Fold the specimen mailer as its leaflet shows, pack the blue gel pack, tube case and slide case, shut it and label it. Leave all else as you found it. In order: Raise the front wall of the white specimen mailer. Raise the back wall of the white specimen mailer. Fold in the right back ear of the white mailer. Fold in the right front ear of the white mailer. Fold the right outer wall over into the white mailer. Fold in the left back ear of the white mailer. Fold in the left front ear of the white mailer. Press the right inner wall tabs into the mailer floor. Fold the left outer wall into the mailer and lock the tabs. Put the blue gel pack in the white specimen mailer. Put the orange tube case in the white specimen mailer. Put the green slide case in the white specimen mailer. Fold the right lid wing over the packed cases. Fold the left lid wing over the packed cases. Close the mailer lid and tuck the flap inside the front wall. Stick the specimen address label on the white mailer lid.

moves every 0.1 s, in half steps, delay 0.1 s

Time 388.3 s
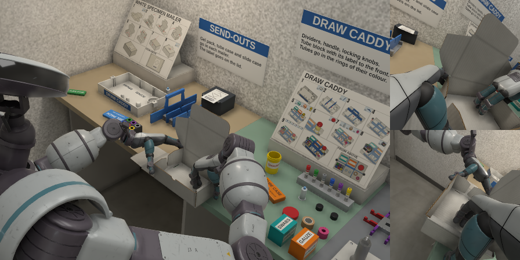C535 R530774555506600494428508569073t521511653i530605655m506605654e546726432 L496769585561549438429501430119t521530642i527352641m505353643e353770536

L504500500503502499500
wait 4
Ri500499500
hold
hold
hold
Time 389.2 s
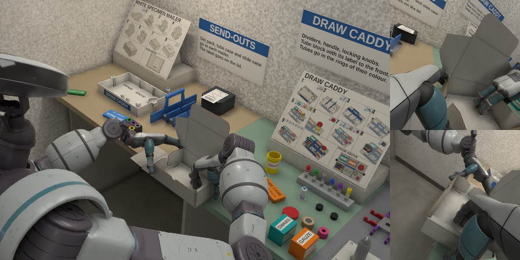C535 R530774555506600494428508569073t521511653i530605654m506605654e546727432 L496769585561549438428501430119t521529643i527352641m505353643e353770537

Ri500499501
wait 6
L508502502
L510502506i502503502
L512500507t501498501i502504503m500501501
L512500507t500497501
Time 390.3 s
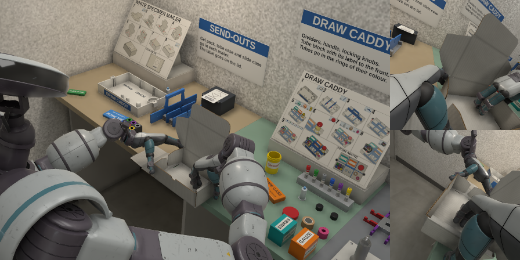C535 R530774555506600494428508569073t521511653i530605655m506605654e546726432 L496769586561549438428501430119t521530642i527353641m505353643e354770537

Lt500495502m500502501
Lt501494502i502504502m500502501
L506502501t501493503i502504502m500502501
Lt501493503i502505503m500502501
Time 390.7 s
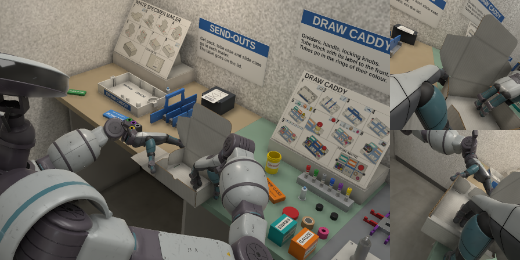C535 R530774555506600494428508569073t521511653i530605655m506605654e546726432 L497769587561549438428501430119t521529643i527354643m505354644e355769537

Lt500493503i502506503m500502501
Lt500493503m500502501
Lt500493503i502506503m500502501
Rm500504501 Lt500492503i502506503m500502501
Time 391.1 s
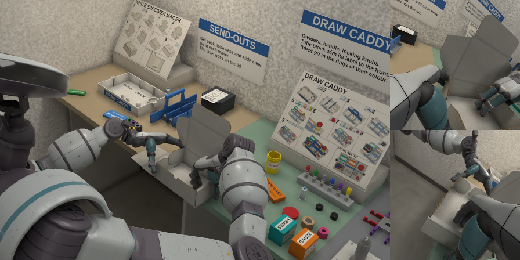C535 R530774555506600494428508569073t521511653i530605655m506605654e546726432 L497769587561549438428502430119t522526644i527356644m506357645e355769537

Lt500492503i502506503m500502501
Ri501499500 Lt501491503i502507503m500502501
Lt501490504i502508504m500502501
Lt501490504i502508504m500503501
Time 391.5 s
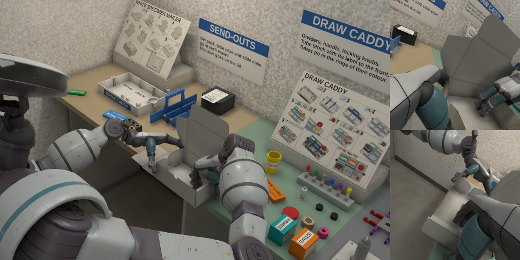C535 R530774555506600494429508569073t521511653i529605655m506605654e546726432 L497769587561549438428502430119t521523645i527358644m506359646e355769537

Ri501499501 Lt500489504i502508504m500503501
Lt500488505i501508504m500504502
Lt501487505i501508504
L505504499t501485505i501509504m500504502
